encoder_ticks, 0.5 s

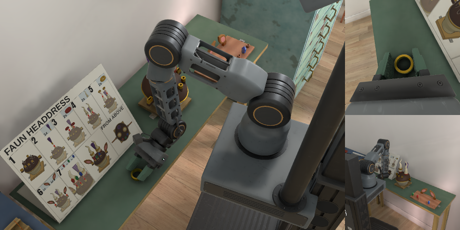R joints -4 62 126 120 64 -9, 401 170 25, 33 80 -50, 93 -37 0, 42. Torso joints 517. Base. Camera 32 754 1152, 24 -58 -78, -92 -38 0
2005,2752,3485,3410,2776,1951,42,517,0,0,2048

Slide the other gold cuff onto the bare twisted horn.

2032,2672,3549,3380,2765,1966,31,517,0,0,2048
